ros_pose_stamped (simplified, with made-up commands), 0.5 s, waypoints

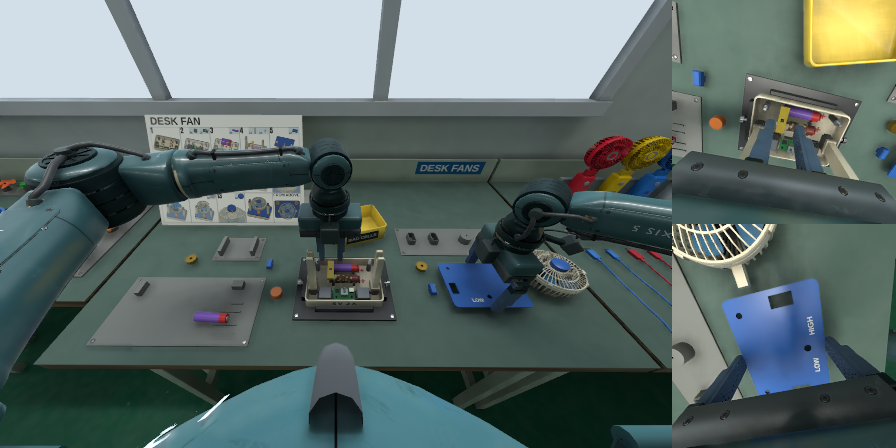R 391 -320 33, -1 -1 -100, -100 1 1, 107. L 426 10 80, 0 0 -100, 0 -100 0, 27. Base. Head 0 42. Camera 113 0 447, 74 0 -67, 0 -100 0
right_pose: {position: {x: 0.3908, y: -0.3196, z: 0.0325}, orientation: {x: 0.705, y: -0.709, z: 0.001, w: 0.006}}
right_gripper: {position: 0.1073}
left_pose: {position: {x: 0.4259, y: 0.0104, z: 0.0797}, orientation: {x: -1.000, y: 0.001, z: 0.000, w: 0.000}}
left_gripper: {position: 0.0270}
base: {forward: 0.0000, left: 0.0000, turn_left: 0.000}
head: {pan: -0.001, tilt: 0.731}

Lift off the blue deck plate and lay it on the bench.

right_pose: {position: {x: 0.3908, y: -0.3189, z: 0.0119}, orientation: {x: 0.705, y: -0.709, z: 0.001, w: 0.007}}
right_gripper: {position: 0.0959}
left_pose: {position: {x: 0.4262, y: 0.0115, z: 0.0463}, orientation: {x: -1.000, y: 0.001, z: 0.000, w: 0.001}}
base: {forward: -0.0001, left: 0.0001, turn_left: 0.000}
head: {pan: -0.001, tilt: 0.730}
